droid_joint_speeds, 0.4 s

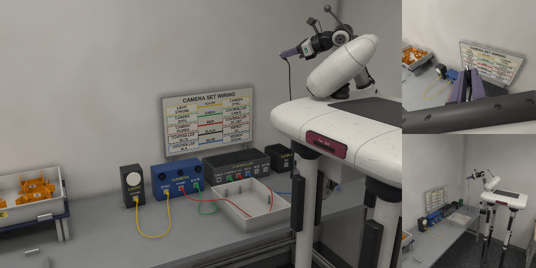R joints 78 105 -15 100 112 -86 7, 564 -87 667, 81 49 -33, 56 -81 18, 11. Torso joints 604. Base. Camera -624 784 838, 87 -37 -32, -40 -92 -3

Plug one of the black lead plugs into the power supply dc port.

[0.00, 0.00, 0.00, 0.00, 0.00, 0.00, 0.00, 1.00, 0.000, -0.004, -0.157, 0.000]
